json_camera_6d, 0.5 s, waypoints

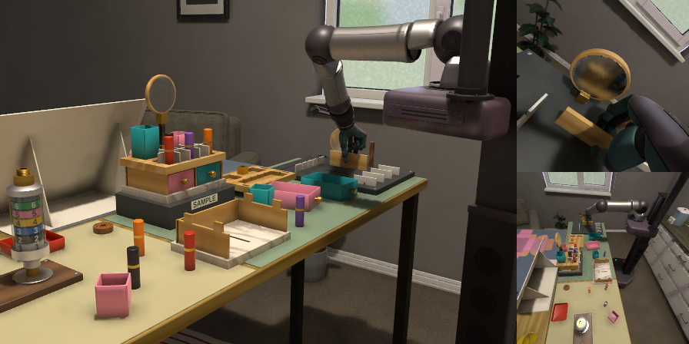R 311 -51 1938, 1 96 27, 59 -22 77, 20, tips 14 29 125, 24 64 125, 6 64 126, -10 41 66, -21 39 59. Base. Camera 452, 1 -97 -24
{"arm": {"position": [0.311, -0.051, 1.938], "rotation": [-0.805, -0.152, 0.574, 0.593, -0.223, 0.773], "gripper": 0.020, "thumb": [0.014, 0.029, 0.125], "index": [0.024, 0.064, 0.125], "middle": [0.006, 0.064, 0.126], "ring": [-0.010, 0.041, 0.066], "little": [-0.021, 0.039, 0.059]}, "base": [0.000, 0.000, 0.000]}

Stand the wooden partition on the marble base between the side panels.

{"arm": {"position": [0.311, -0.049, 1.939], "rotation": [-0.805, -0.152, 0.573, 0.593, -0.223, 0.774], "gripper": 0.009, "thumb": [0.015, 0.035, 0.125], "index": [0.023, 0.059, 0.125], "middle": [0.006, 0.058, 0.126], "ring": [-0.010, 0.041, 0.065], "little": [-0.022, 0.039, 0.059]}, "base": [0.000, 0.000, 0.000]}
